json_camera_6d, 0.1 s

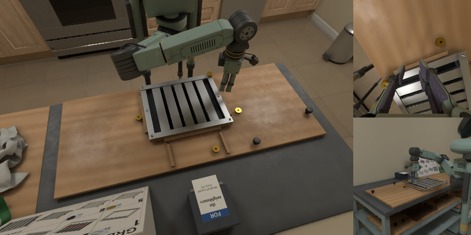R 195 -135 789, 1 54 84, -15 83 -53, 34. Base. Camera 1556, -1 -55 -84
{"arm": {"position": [0.195, -0.135, 0.789], "rotation": [0.988, 0.122, -0.094, -0.154, 0.833, -0.532], "gripper": 0.034}, "base": [0.000, 0.000, 0.000]}

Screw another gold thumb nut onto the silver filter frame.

{"arm": {"position": [0.213, -0.110, 0.772], "rotation": [0.970, -0.215, 0.116, 0.244, 0.811, -0.532], "gripper": 0.034}, "base": [0.000, 0.000, 0.000]}
